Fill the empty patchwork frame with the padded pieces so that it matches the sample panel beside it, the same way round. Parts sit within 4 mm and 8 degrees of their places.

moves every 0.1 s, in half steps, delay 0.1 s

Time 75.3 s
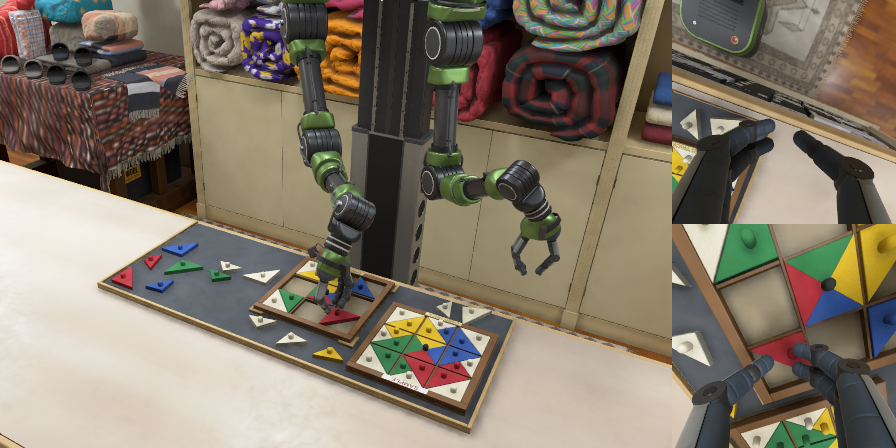C528 R501709542502600504566496575020t500480645i512518647m488516646e492648637 L623691558500600500598500480020t500519646i512482646m488482646e578670636

R382484487496464502500
R370492483496464502500
R370506483496464502500
R374514483496466502500
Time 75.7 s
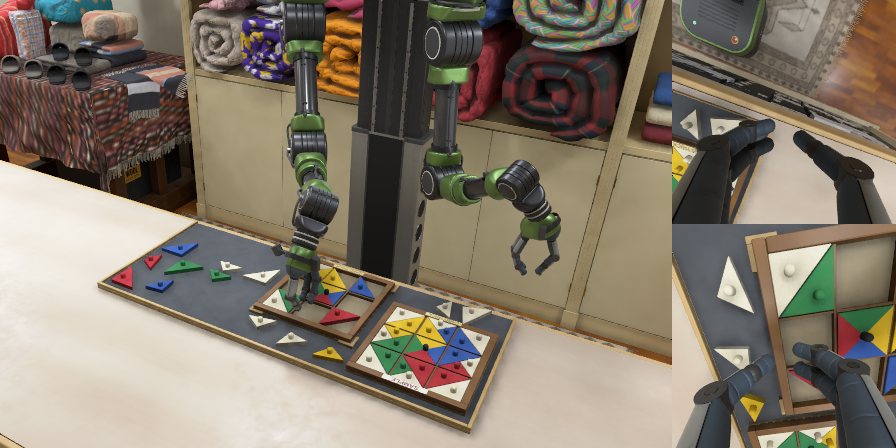C528 R481706539501600503549497587020t500481646i512518647m488517646e484651639 L623691558500600500598500480020t500519646i512482646m488482646e578670636

R392524486496470502500
R412532490496476502500
R442532495496482500500
R468522499
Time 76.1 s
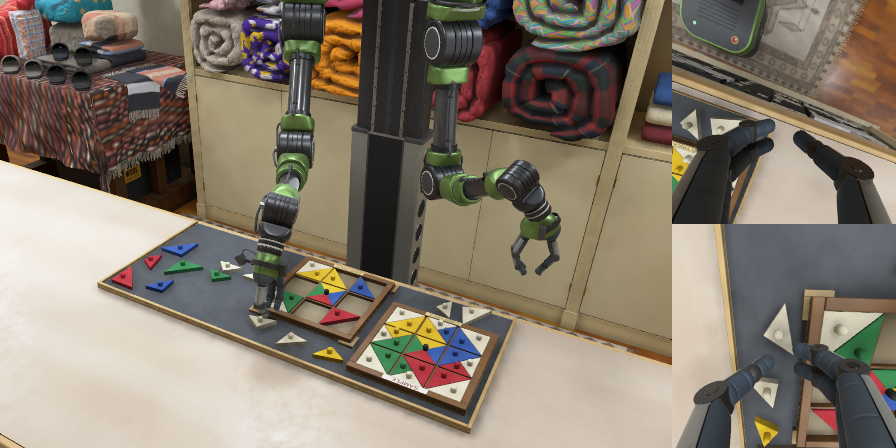C528 R463710536500600501534499594020t500481646i512518647m488517646e475651639 L623691558500600500598500480020t500519646i512482646m488482646e578670636

hold
hold
hold
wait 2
R500518506t500505500i500494500m500495500
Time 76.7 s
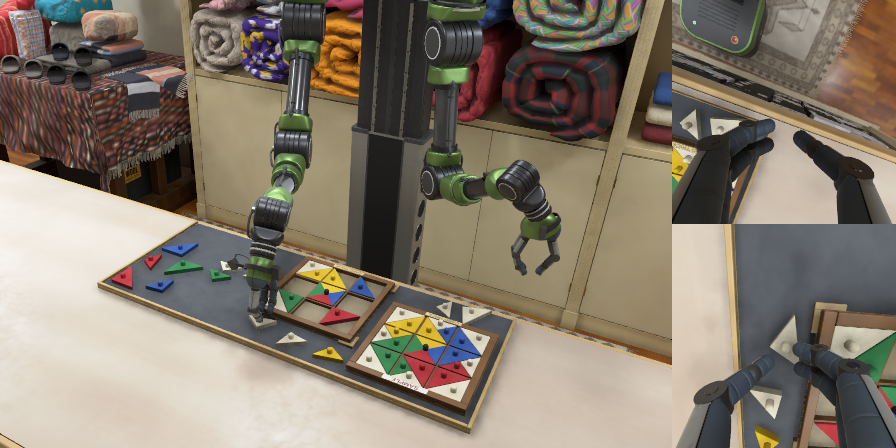C528 R461712536500600500531500595020t500481646i512518647m488517646e473651639 L623691558500600500598500480020t500519646i512482646m488482646e578670636

R500532510
R502532510t500506500i500494500m500495500
Rt500506500i500494500m500495500
Rt500506500i500494500m500495500
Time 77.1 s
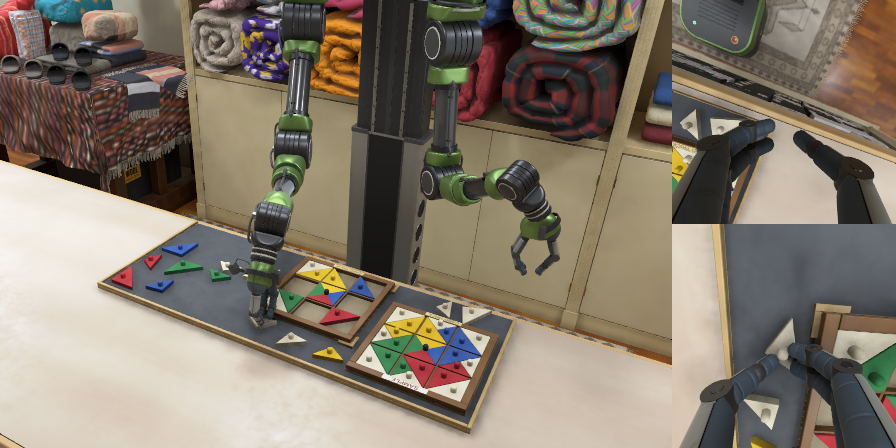C528 R461716537500600500531500595009t500486646i512512647m488513647e473651640 L623691558500600500598500480020t500519646i512482646m488482646e578670636

Rt500500499i500499499m500495500
Rt500499499m500495500
Rt500502499i500497499m500498500
Rt500506499i500495499m500499499
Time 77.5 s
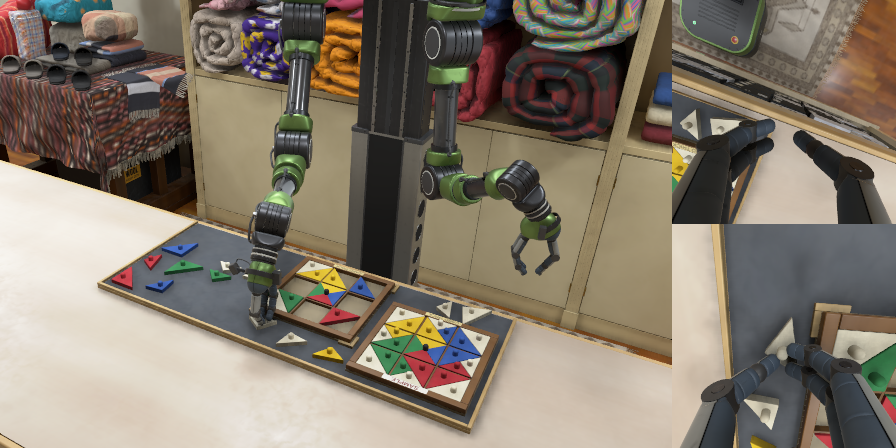C528 R461716537500600500531500595005t500487645i512512647m488507647e473651640 L623691558500600500598500480020t500519646i512482646m488482646e578670636

R500500504t500508498i500494498m500499498
R502480508500502500500
R510456516502504500500t500506498
R533438535500508500500i500493498
R557436559500510498500
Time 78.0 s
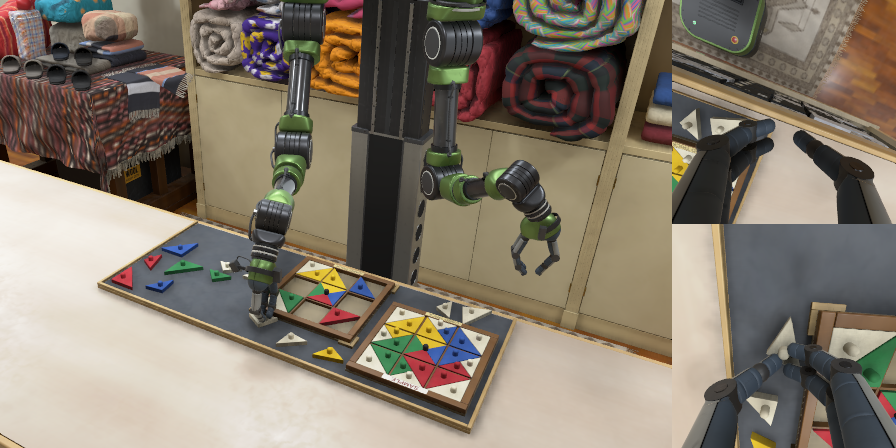C528 R462713538500600500532500595002t500490646i512512647m488506645e474652641 L623691557500600500598500480020t500519646i512482646m488482646e578670636

R584446586500514496500
R602456604498516494500
R613470615498516492500
R617482619498518490500
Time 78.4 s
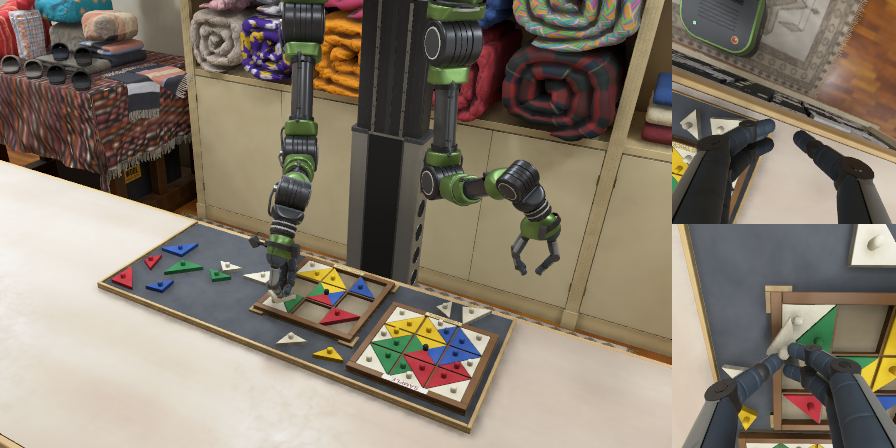C528 R474703549502600499538500592002t500490646i512512648m488506645e478659652 L623691558500600500598500480020t500519646i512482646m488482646e578670636

R619494619498518488500
R617506619496518488500
R613516615496516488500
R604524608494514488500
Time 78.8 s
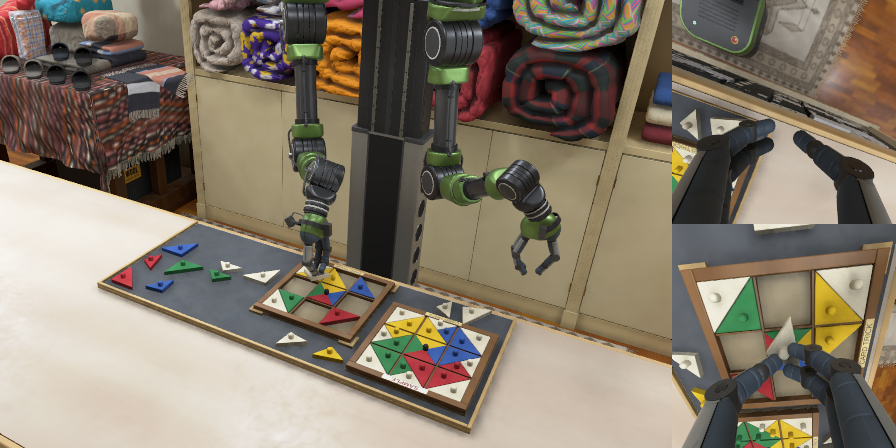C528 R494701569507600496548500588002t500490646i512512648m488506645e483666669 L623691558500600500598500480020t500519646i512482646m488482646e578670636

R584534586496512490500
R561538563496510492500
R535530535498506494500
hold
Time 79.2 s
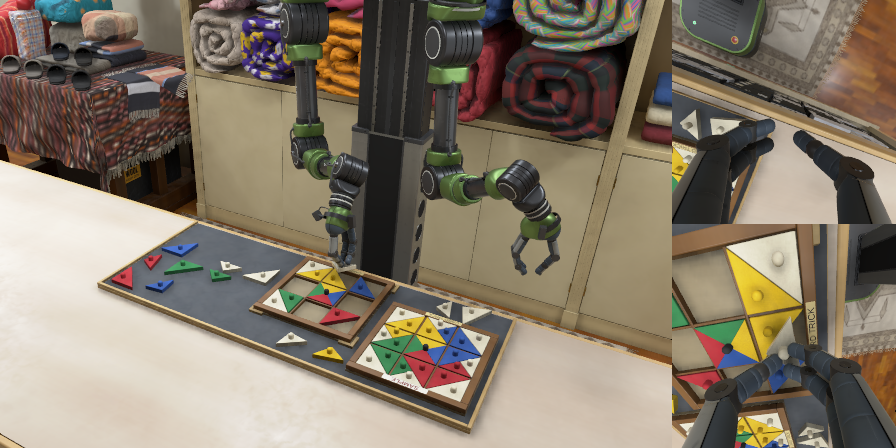C528 R510705585512599492555500584002t500490646i512512648m488506645e483669683 L623690558500600500598500480020t500519646i512482646m488482646e578670636

hold
hold
hold
hold
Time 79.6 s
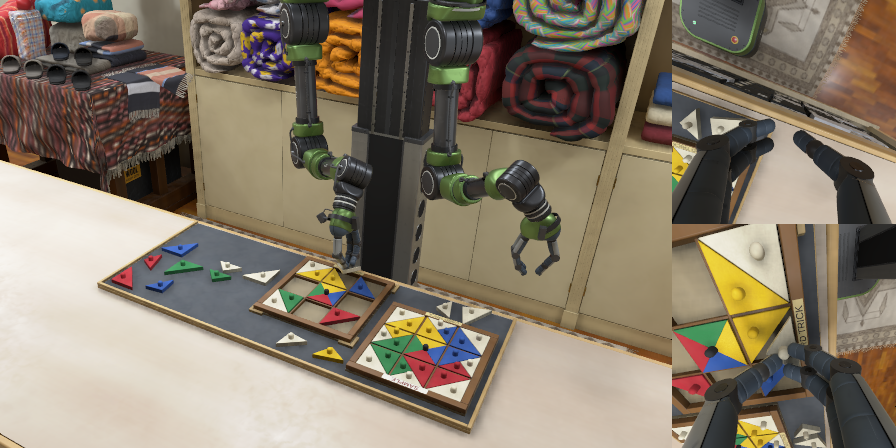C528 R512707586513599492556499583002t500490646i512512648m488506645e483669684 L623691557500600500598500480020t500519646i512482646m488482646e578670636

R498514504498500500500
R498526504496500502500
R492528512
R488518516
R490514514506500506500
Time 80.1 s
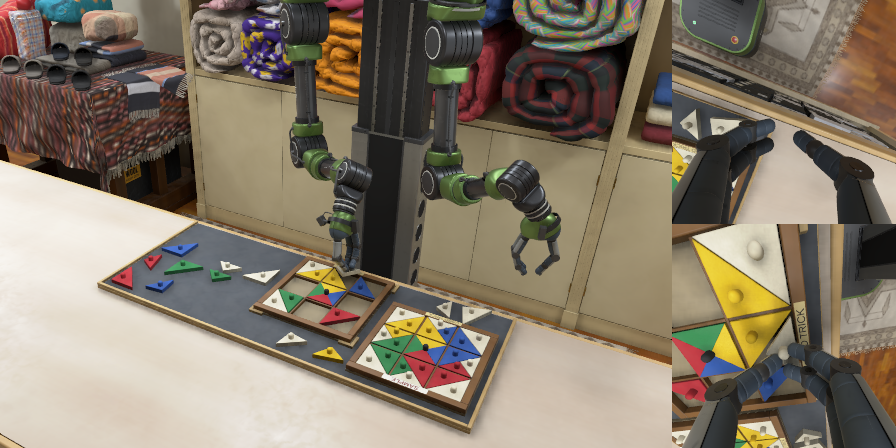C528 R511710587512599490556501583002t500490646i512512648m488506645e482670686 L623691558500600500598500480020t500519646i512482646m488482646e578670636

R498516506514500512500t500504499i500491497
R504520498522500517500
R506522494524500519500
R504516496518500516500
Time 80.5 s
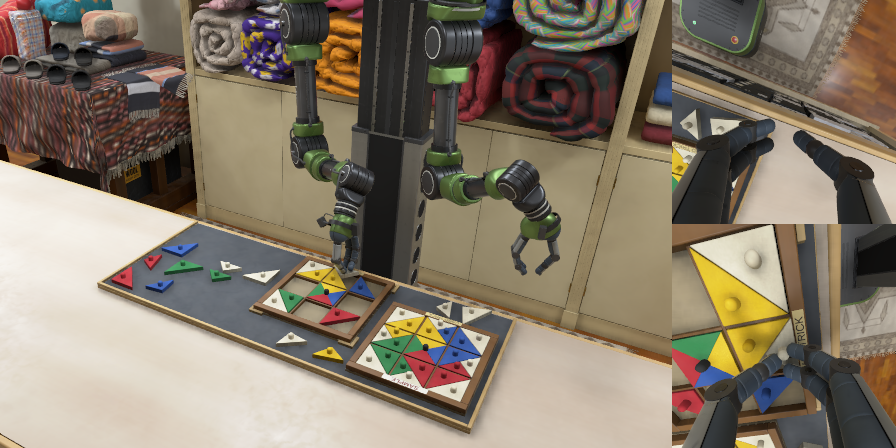C528 R511712588507600496555499583003t500489646i512511647m488506645e483669683 L623691558500600500598500480020t500519646i512482646m488482646e578670636

hold
hold
hold
hold
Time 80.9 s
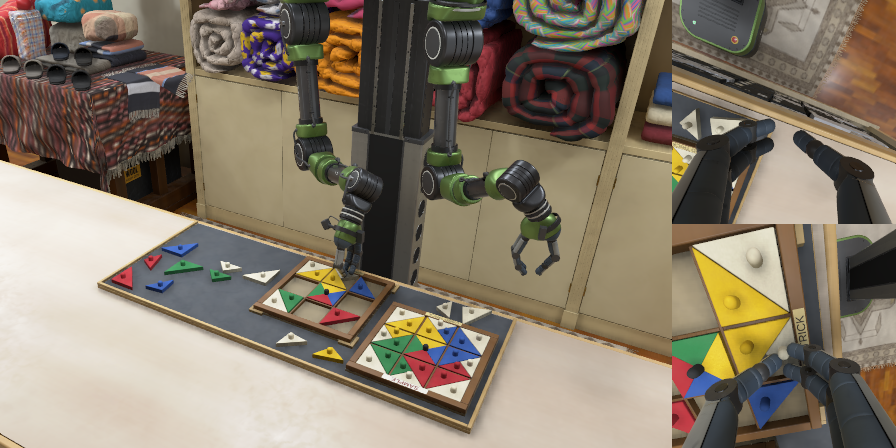C528 R511714587501600504556496583002t500489646i512512648m488506645e486668678 L623691558500600500598500480020t500519646i512482646m488482646e578670636

hold
R498506504t500502499i500496498
Rt500499500i500499500
Rt500498500i500501500m500502500
R498504504500502500500t500497500i500503500m500503500
R494488504500506500500t500496500i500504500m500505500
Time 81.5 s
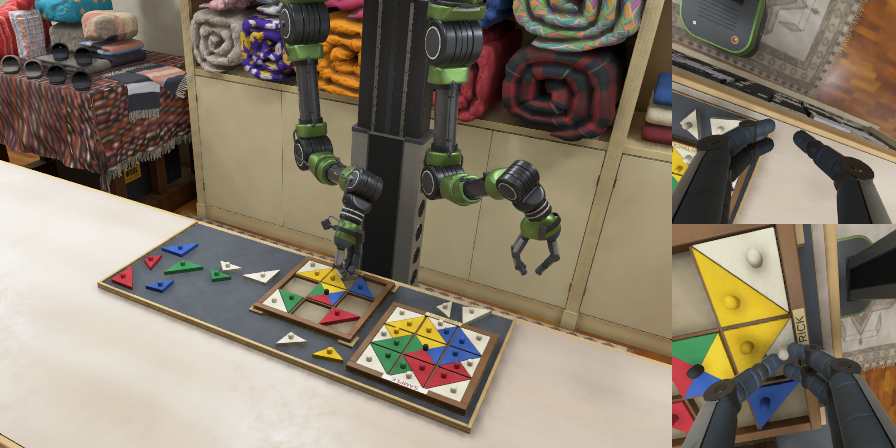C528 R511714587501600504556496583004t500488646i512513648m488506645e486668678 L623691558500600500598500480020t500519646i512482646m488482646e578670636

R486470504500512500500t500491501i500507500m500508501
R458456505500518500500t500492500i500505499m500508501
R424452508498524500500t500496500i500502499m500507502
R386458511498532500500m500504501
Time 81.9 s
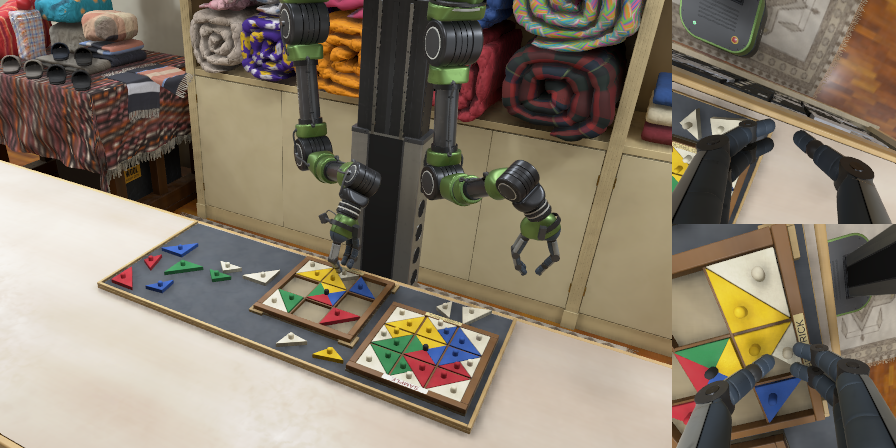C528 R507709587501600504562496579019t500480646i512518647m488514646e486668678 L623691558500600500598500480020t500519646i512482646m488482646e578670636

R360466513498538500500t500501500
R344474516500542502500
R336482516500546502500m500501500
R334488516500548502500
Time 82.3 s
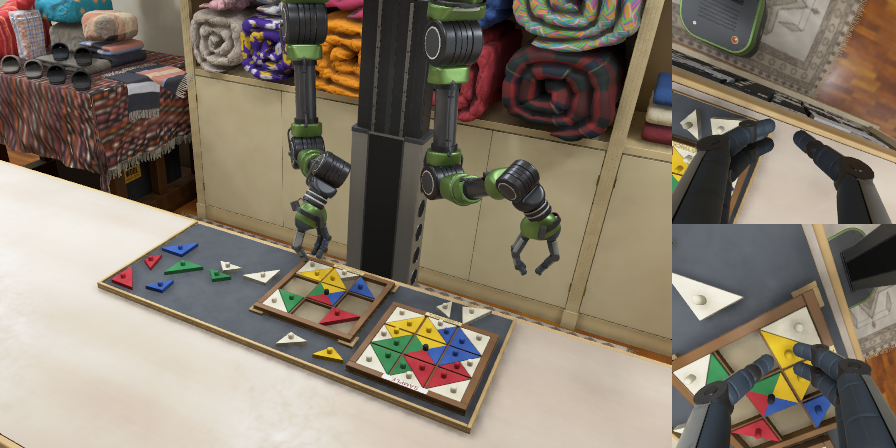C528 R484703589502600503577497563020t500481646i512518647m488517646e481669681 L623690558500600500598500480020t500519646i512482646m488482646e578670636

R332494516500550502500
R332498516498552502500
R332502514498552502500
R332506514498552504500
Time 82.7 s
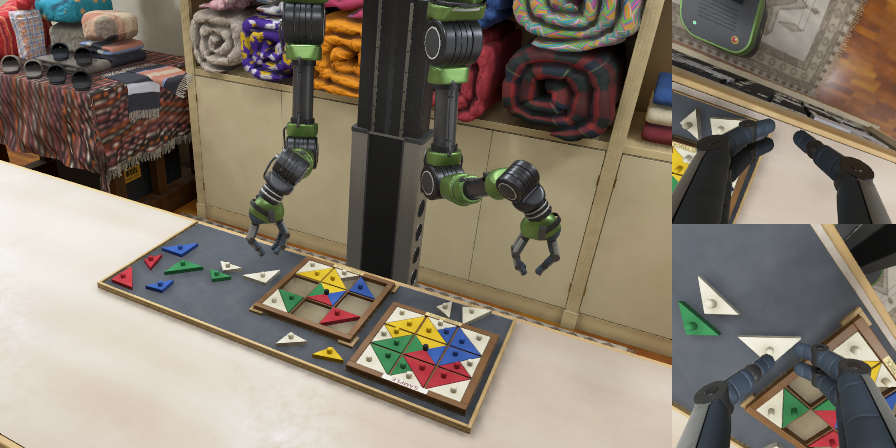C528 R456702591503600502592497538020t500481646i512518647m488518646e477669680 L623691558500600500598500480020t500519646i512482646m488482646e578670636

R332510514498550504500
R332516516498546504500
R332522514498544504500
R340528514500538504500
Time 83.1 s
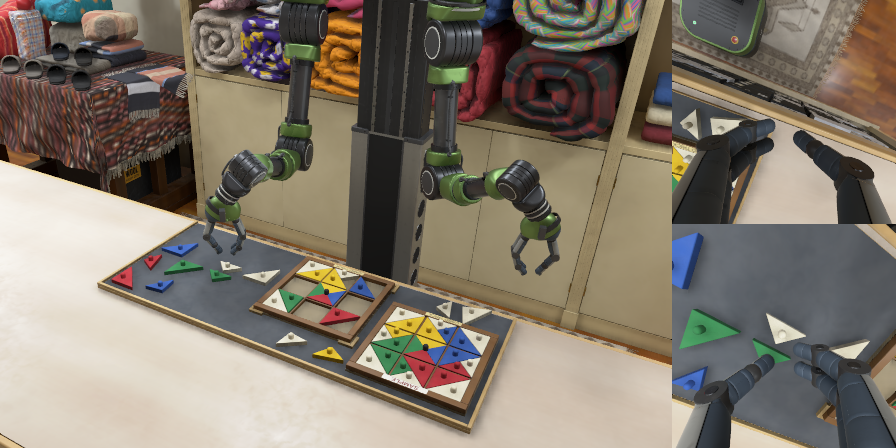C528 R428703594502600501599498510020t500481646i512518647m488518646e472668676 L623691558500600500598500480020t500519646i512482646m488482646e578670636

R352534513500534504500
R382538511500528504500
R414540508498522504500
R454530505
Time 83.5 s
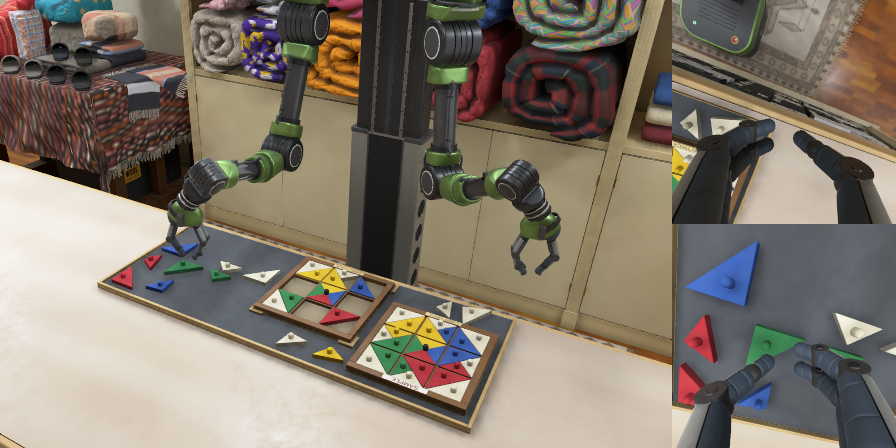C528 R404709596501600501600499490020t500481646i512518647m488518646e463665669 L622690558500600500598500480020t500519646i512482646m488482646e578670636

R480518502
R496506502500502502500
hold
hold
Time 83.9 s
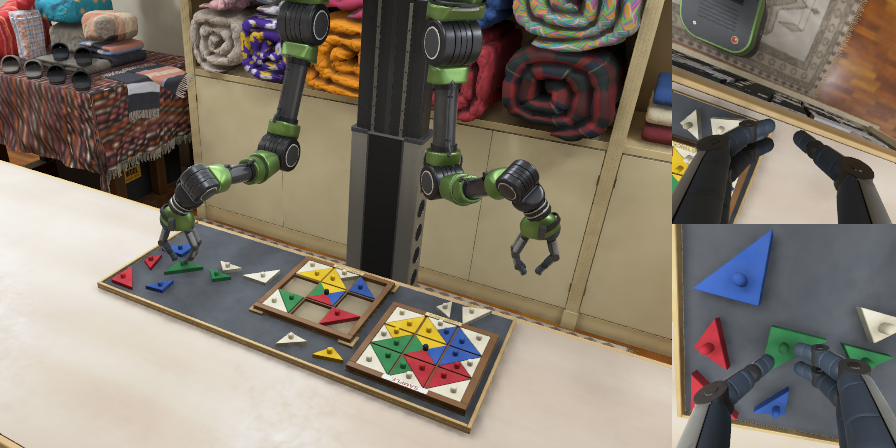C528 R400712596500600500599500486020t500481646i512518647m488518646e461664668 L623690558500600500598500480020t500519646i512482646m488482646e578670636

hold
R500518500t500506500i500494500m500495500
R502530500
R502530500t500506500i500494500
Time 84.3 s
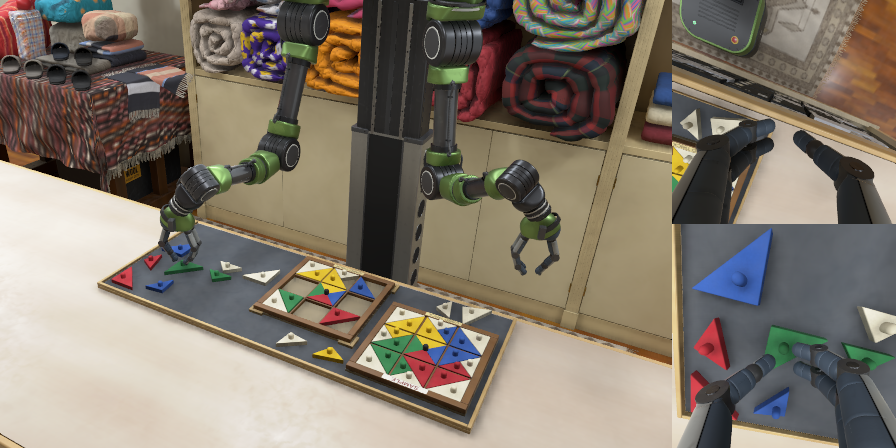C528 R400713596500600500599500486015t500484646i512516647m488516646e461664668 L623690558500600500598500480020t500519646i512482646m488482646e578670636

Rt500506500i500494500m500495500
Rt500506500i500494500m500495500
Rt500500499i500499499m500495500
Rt500500499m500495500
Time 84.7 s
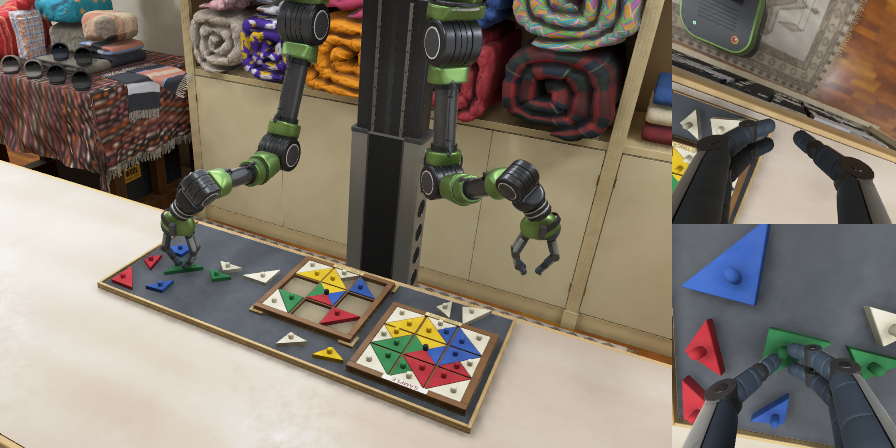C528 R400715595500600500599500486006t500488647i512512648m488510647e461664668 L623690558500600500598500480020t500519646i512482646m488482646e578670636

Ri500500499m500495500
Rt500503499i500497499m500500499
R500500502498502498500t500506498i500495498m500499498
R500484502496510492500m500499499
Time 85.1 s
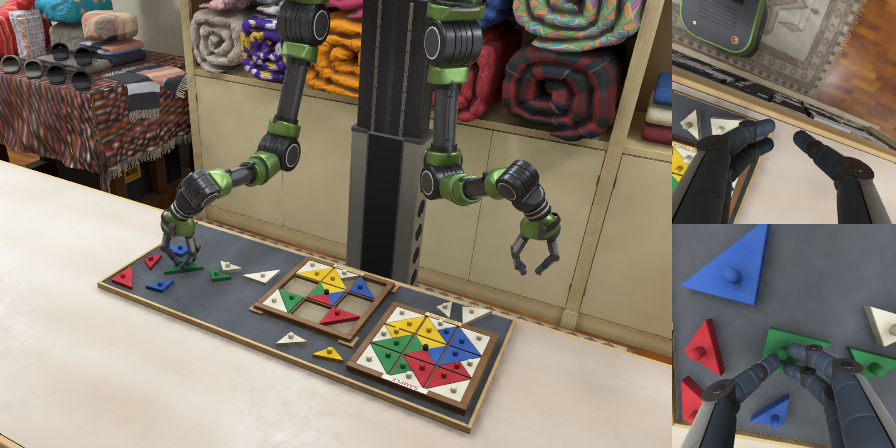C528 R400716595500600500599500486004t500488645i512512647m488506646e461664668 L623690558500600500598500480020t500519646i512482646m488482646e578670636

R502464502492524486500i500494498
R510446496486546480500
R522444492479566474500
R540452481471586471500
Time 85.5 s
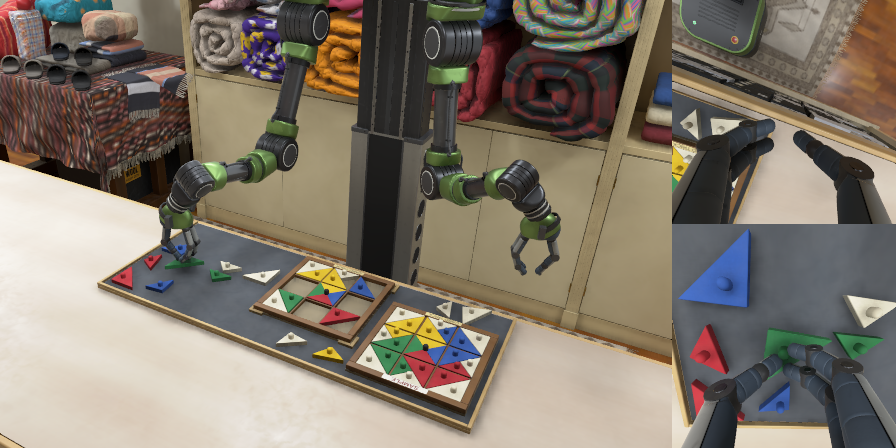C528 R401710595507600494595491470002t500489645i512512647m488505645e459663666 L623690558500600500598500480020t500519646i512482646m488482646e578670636

R555462475465598469500
R571476466459606471500
R585490462457610475500
R597500458457608477500
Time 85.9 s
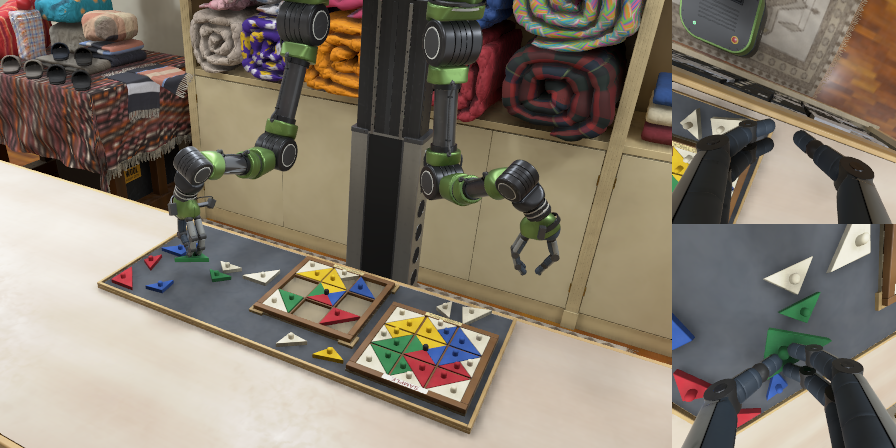C528 R411703589512593467561466428002t500489645i512512647m488505645e459663666 L622690558500600500598500480020t500519646i512482646m488482646e578670636

R605502456460604481500
R613502455466598483500
R619498453472594485500
R625498455480590486500
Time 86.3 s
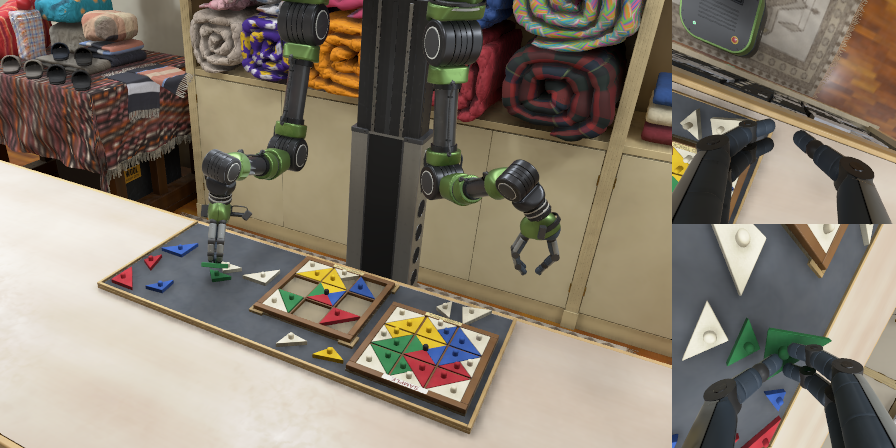C528 R429703581493583444507445417002t500489645i512512647m488505645e467667673 L623690558500600500598500480020t500519646i512482646m488482646e578670636

R627496457486588486500
R629498459492590486500
R627498463498592484500
R623500471506596482500
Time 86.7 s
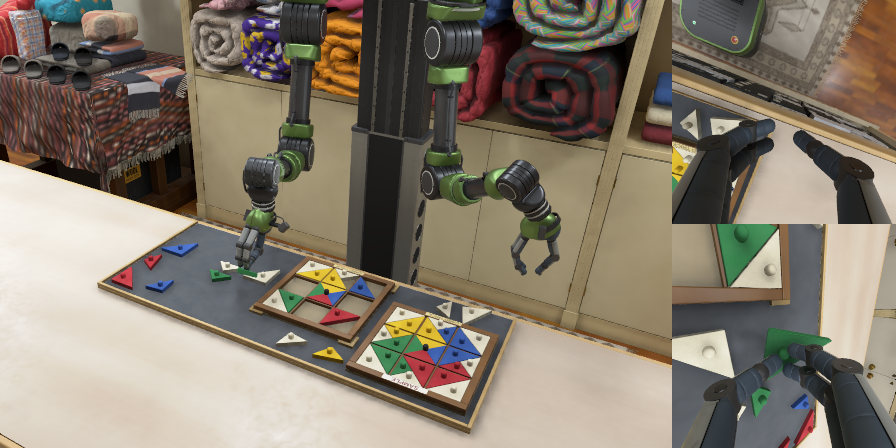C528 R450702573469580448462440430002t500489645i512512647m488505645e473667673 L623690558500600500598500480020t500519646i512482646m488482646e578670636

R616504479514600480500
R608506488523604473500
R598510494531608467500
R584516498533608461500
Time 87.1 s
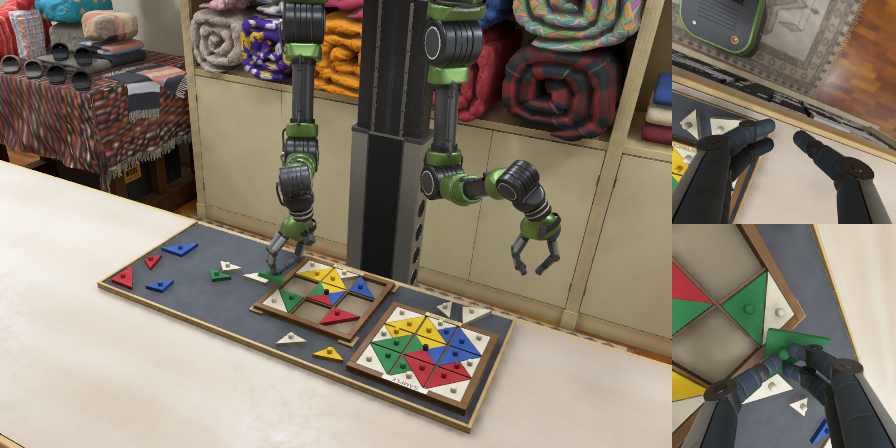C528 R469703569457588478422452461002t500489645i512512647m488505645e478664662 L623691558500600500598500480020t500519646i512482646m488482646e578670636

R568522502531602457500
R548526505525586457500
R530526505519570464500
R514518506511544476500
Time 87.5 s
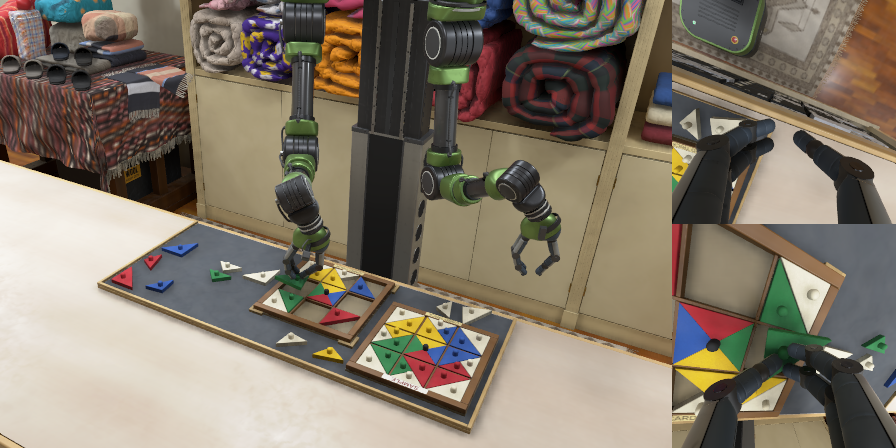C528 R481707570477596515403476506002t500489645i512512647m488505645e478658649 L623691557500600500598500480020t500519646i512482646m488482646e578670636

R506510504
hold
hold
R498502502
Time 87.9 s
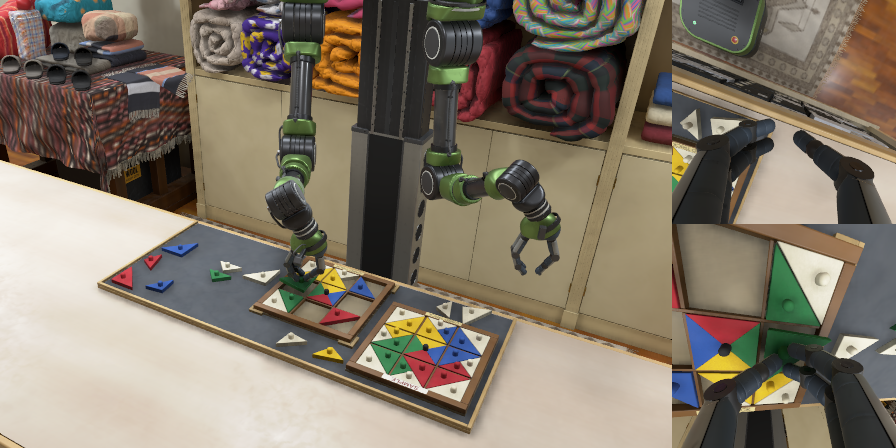C528 R483708570487597522403483519002t500489645i512512647m488505645e476657648 L623691558500600500598500480020t500519646i512482646m488482646e578670636

hold
R498506502500500496500
R498516502504500492500
R500520500504502490500
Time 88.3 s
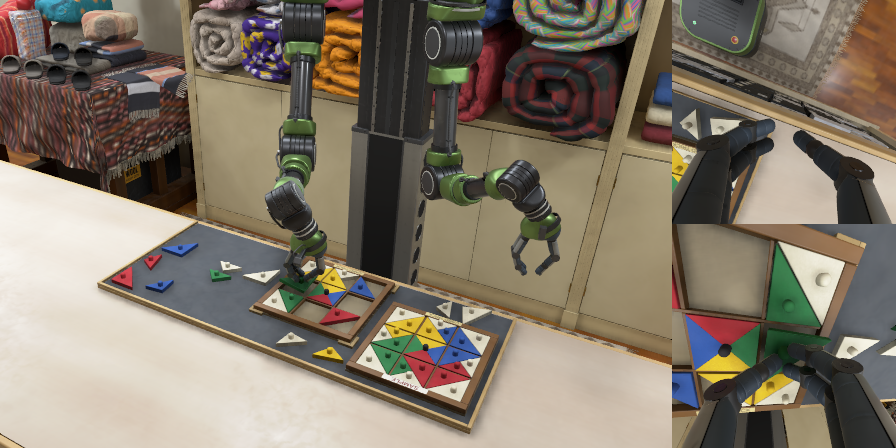C528 R483709570488597522403484519002t500489645i512512647m488505645e476657648 L623691558500600500598500480020t500519646i512482646m488482646e578670636

R502518494
R502514492494500494500
R500514498484500494500
R496516508472500491500
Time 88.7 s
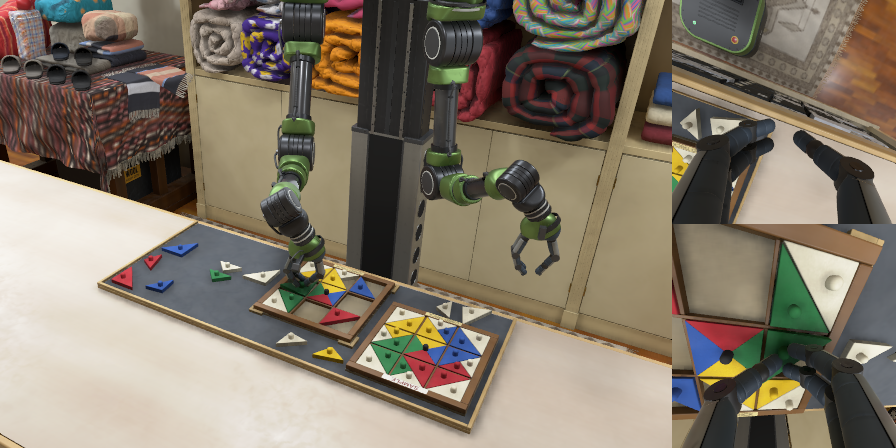C528 R484712569492597522403488519002t500490645i512512647m488505645e475656647 L623691557500600500598500480020t500519646i512482646m488482646e578670636

R494520514464500489500
R494518514468500491500t500503499
R494512510478500494500
hold
